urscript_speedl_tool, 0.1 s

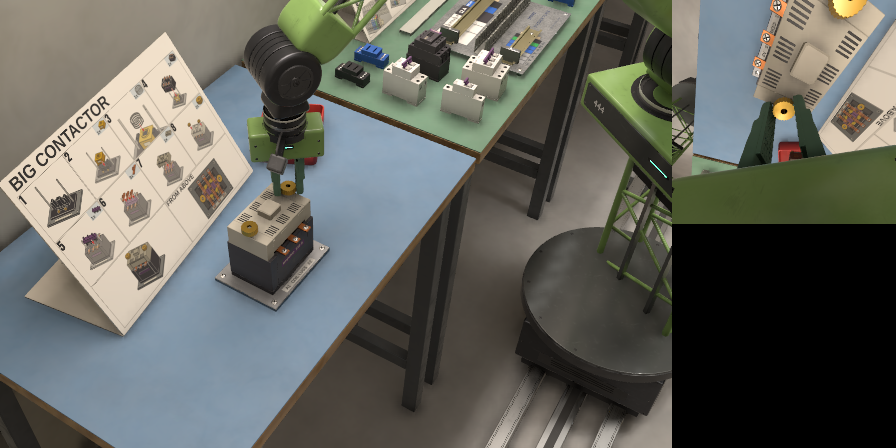R -70 896 953, 0 100 0, -99 0 -15, 24. Base. Camera 1024, 1 71 70, 100 -1 0

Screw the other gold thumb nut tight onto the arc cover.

speedl(in_tool([0.000, 0.000, 0.000, 0.00, 0.00, 1.53]), a=5)
rq_move(226)
set_base([0.000, 0.000, 0.00])
